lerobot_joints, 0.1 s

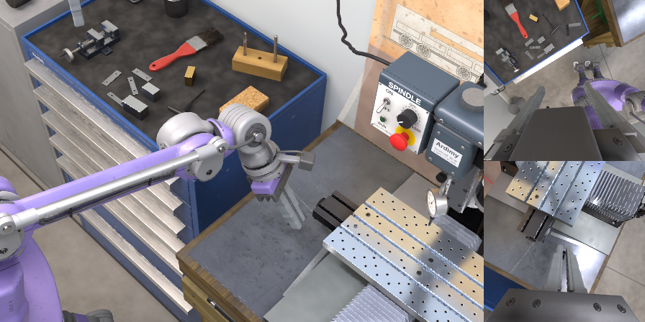R joints -12 4 90 -23 67 -119, 501 -152 131, 33 -27 -90, -68 -73 -3, 7. L joints 29 -12 39 4 83 -30, 226 289 377, 0 0 -100, 0 -100 0, 80. Torso joints 278. Camera 158 -798 1182, 22 60 -77, 94 -35 -1
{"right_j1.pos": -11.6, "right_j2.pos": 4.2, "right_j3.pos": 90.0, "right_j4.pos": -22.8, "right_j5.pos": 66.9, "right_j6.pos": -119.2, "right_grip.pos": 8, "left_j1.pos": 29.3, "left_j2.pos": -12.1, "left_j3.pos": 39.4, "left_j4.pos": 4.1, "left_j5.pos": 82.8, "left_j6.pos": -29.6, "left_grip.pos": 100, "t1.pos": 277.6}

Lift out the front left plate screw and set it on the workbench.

{"right_j1.pos": -8.5, "right_j2.pos": 5.8, "right_j3.pos": 91.5, "right_j4.pos": -9.9, "right_j5.pos": 74.3, "right_j6.pos": -124.7, "right_grip.pos": 0, "left_j1.pos": 29.3, "left_j2.pos": -12.1, "left_j3.pos": 39.4, "left_j4.pos": 4.1, "left_j5.pos": 82.8, "left_j6.pos": -29.6, "left_grip.pos": 100, "t1.pos": 277.5}
